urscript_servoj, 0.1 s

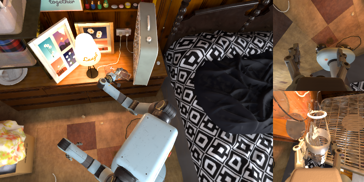R joints 41 1 74 -70 -101 -10, 555 -465 670, -12 -93 -35, -3 -35 94, 58. L joints 27 0 92 0 -115 0, 469 241 508, -16 0 -99, 0 -100 0, 104. Torso joints 200. Camera 124 183 1942, 16 -41 -90, -83 -55 10
servoj([0.7150, 0.0238, 1.2908, -1.2204, -1.7587, -0.1791]) # right
rq_move(113) # right
servoj([0.4717, -0.0001, 1.6006, -0.0001, -2.0115, 0.0013]) # left
rq_move(0) # left
set_torso([0.200])

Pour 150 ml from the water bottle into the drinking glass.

servoj([0.7155, 0.0234, 1.2906, -1.2217, -1.7593, -0.1808]) # right
rq_move(115) # right
